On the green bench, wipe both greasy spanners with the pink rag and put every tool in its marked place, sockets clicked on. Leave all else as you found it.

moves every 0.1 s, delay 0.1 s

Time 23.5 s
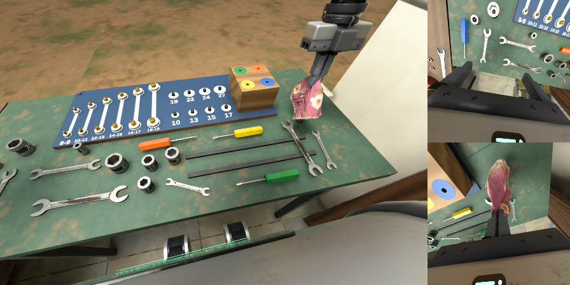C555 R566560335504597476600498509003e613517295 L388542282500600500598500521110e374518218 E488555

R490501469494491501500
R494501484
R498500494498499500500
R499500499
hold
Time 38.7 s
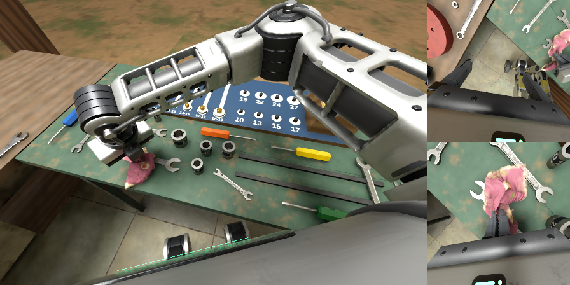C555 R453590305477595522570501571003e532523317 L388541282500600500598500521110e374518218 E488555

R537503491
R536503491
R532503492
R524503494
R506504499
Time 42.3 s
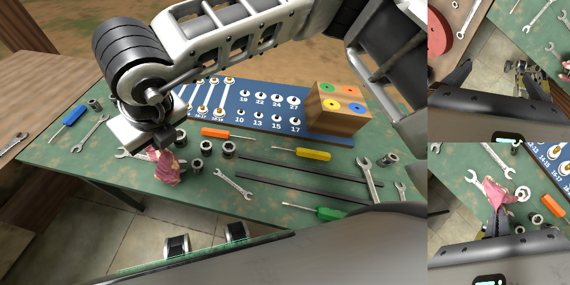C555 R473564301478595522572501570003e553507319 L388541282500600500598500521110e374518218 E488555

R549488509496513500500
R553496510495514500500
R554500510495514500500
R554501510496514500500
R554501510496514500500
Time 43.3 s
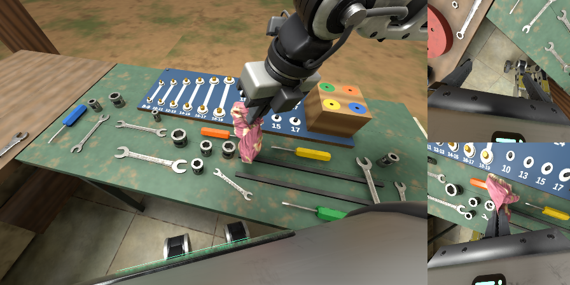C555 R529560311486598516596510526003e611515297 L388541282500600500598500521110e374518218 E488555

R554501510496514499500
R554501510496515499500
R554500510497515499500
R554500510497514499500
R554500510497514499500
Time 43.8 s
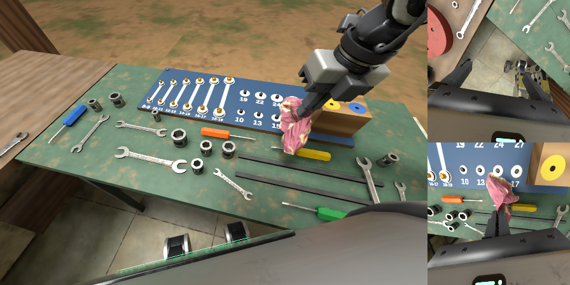C555 R559560316490599512599510498003e626520273 L388541282500600500598500521110e374518218 E488555

R554500510497514499500
R554500510497514499500
R553500510497515499500
R553500511497515499500
R554500510497514498500e502505488
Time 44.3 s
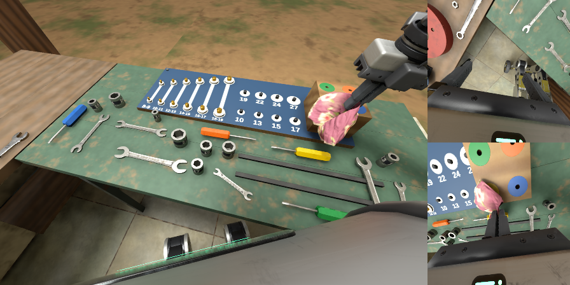C555 R588560322494599508595508471003e630522258 L388541282500600500598500521110e374518218 E488555

R554500510497514498500e501505492 Le499503502
R554500510497514498500e501502495
R554500510498515498500e500499498
R554501510498515498500e500499502
R553500510497514498500e499498507
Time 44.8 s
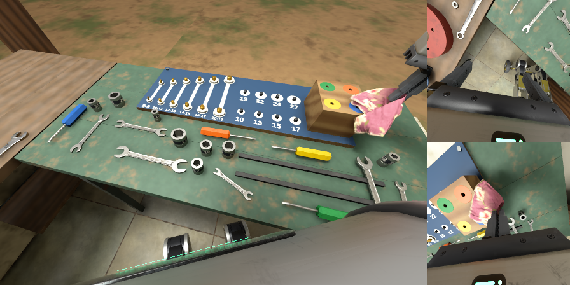C555 R617559327497600504585504447003e630523256 L388541282500600500598500521110e374518219 E488555

R550500510497513498500e498497511
R540501508498511498500e498498511
R528501506499508499500e498499508
R514500504e499499506
R504499502500501499500e500500501
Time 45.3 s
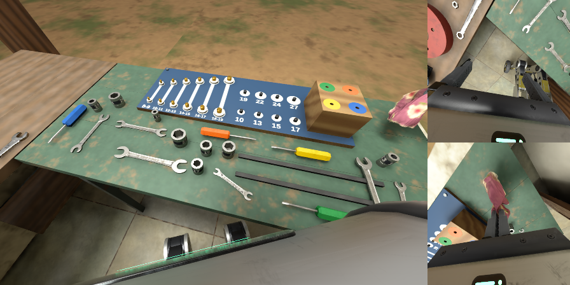C555 R638560331499600500573501431003e630522261 L388541282500600500598500521110e374518218 E488555

Re500500500
R499500500
hold
hold
hold
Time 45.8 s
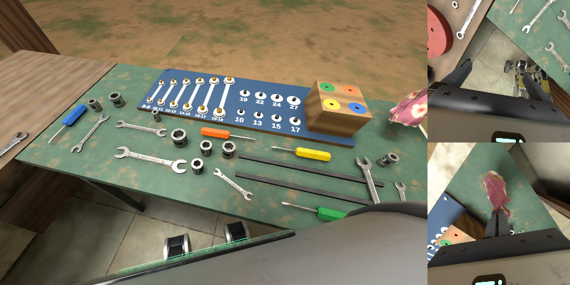C555 R638560331500600500572500431003e630522261 L388541282500600500598500521110e374518218 E488555

hold
hold
hold
hold
hold
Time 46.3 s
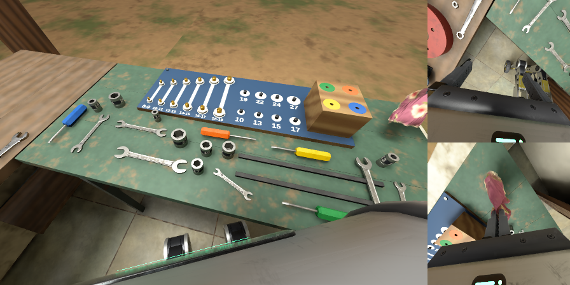C555 R638560331500600500572500431003e630522261 L388541282500600500598500521110e374518218 E488555

hold
hold
hold
hold
hold
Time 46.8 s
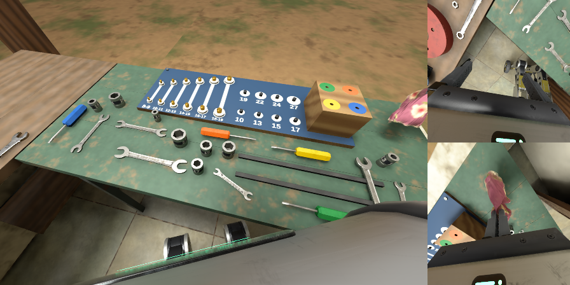C555 R638560331500600500572500431003e630522261 L388541282500600500598500521110e374518218 E488555

hold
hold
hold
hold
R500509500
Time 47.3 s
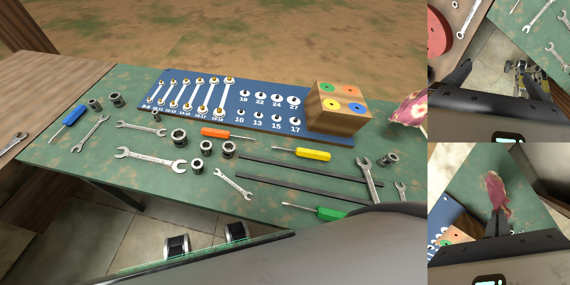C555 R638560331500600500572500431003e630522261 L388541282500600500598500521110e374518218 E488555

R500520500
R500530500
R500536500
R500538500
R500536500
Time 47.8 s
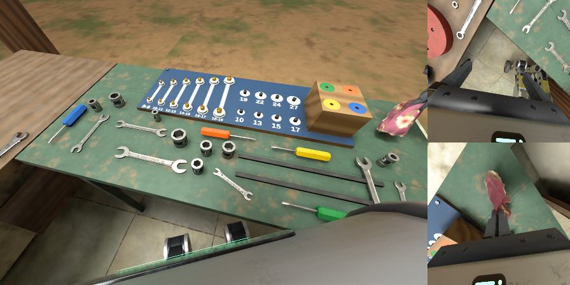C555 R638574331500600500572500431003e630522259 L388541282500600500598500521110e374518218 E488555

R500531500
R500525500
R500519500
R500515501
R500508501
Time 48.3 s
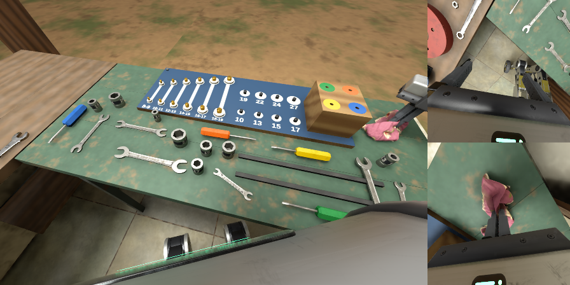C555 R638588331500600500572500431003e630523260 L388541282500600500598500521110e374518218 E488555

R500503500
hold
hold
hold
R500499500500500500540
R500499500500500500540
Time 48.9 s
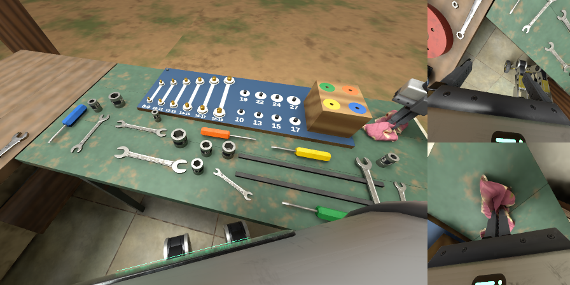C555 R638589331500600500572500431005e630523260 L388541282500600500598500521110e374518218 E488555

R500500500500500500540
hold
R500499500
R500492500
R500483500
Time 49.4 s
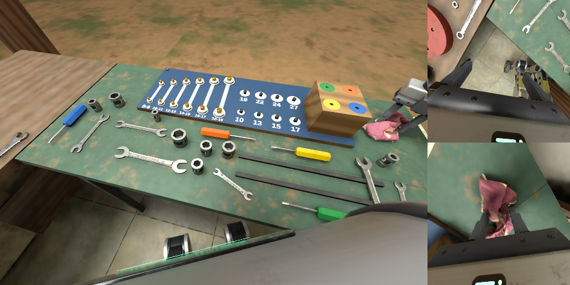C555 R638588331500600500572500431045e630523260 L388541282500600500598500521110e374518218 E488555

R498472498500500501500
R495465493498500502500e501502494
R486471481495500504500e502504489 Le499502501
R477484468492500507503
R471497460490500510500
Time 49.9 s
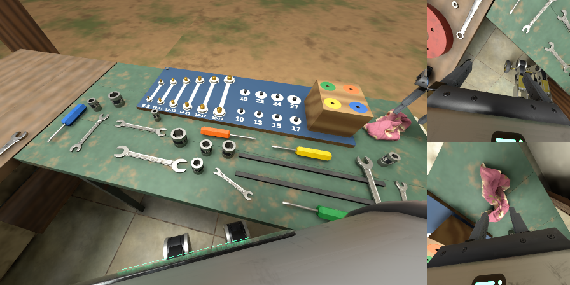C555 R633574323494600494572500431048e631523255 L388541282500600500598500521110e374518219 E488555

R470505457488500511500
R469508458488500511500
R470509460489500510500e500504479 Le499500500
R477507468491500508500
R484504478494500506500
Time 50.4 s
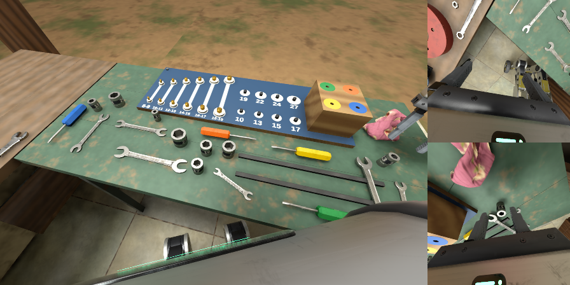C555 R618577303477594476572500431048e631524244 L388541282500600500598500521110e374518219 E488555

R492502489
R497501496
hold
hold
R500507500
R500514500
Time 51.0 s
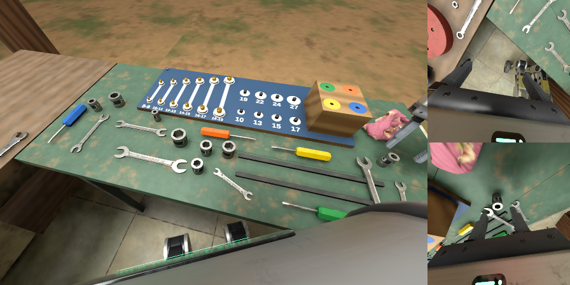C555 R616578300475593473572500431048e631524242 L388541282500600500598500521110e374518219 E488555

R500520500500500501500
R500522500
R499518499
R499511500
R500505500
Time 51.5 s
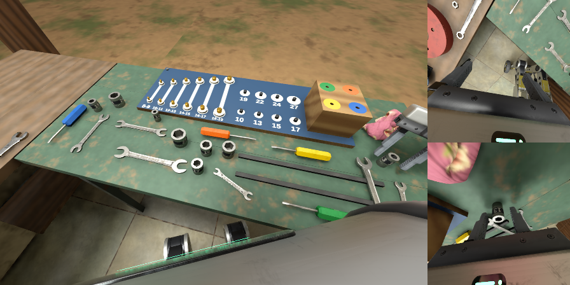C555 R615588299474593473572500431048e631524243 L388541282500600500598500521110e374518219 E488555

hold
hold
R500499500500500500460
R500499500500500500460
R500500500500500500460
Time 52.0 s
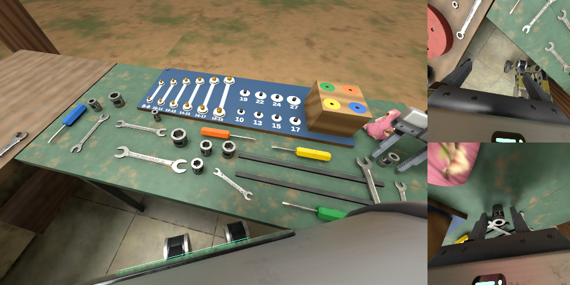C555 R616588299474593473572500431027e631524243 L388541282500600500598500521110e374518219 E488555

R500500500500500500490
R500499500500500500490
R499490500500500500490
R496481499
R483477497e499504495
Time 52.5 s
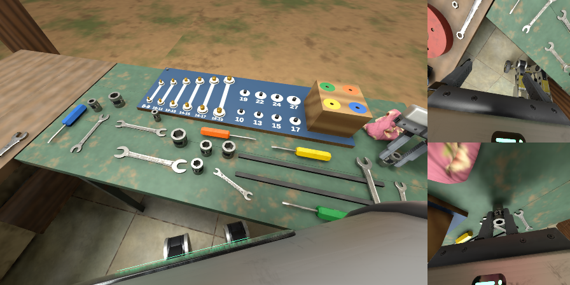C555 R615584299474593473572500431022e631523243 L388541282500600500598500521110e374518219 E488555

R468479495
R456486496
R449494499
R446498506
R447498513
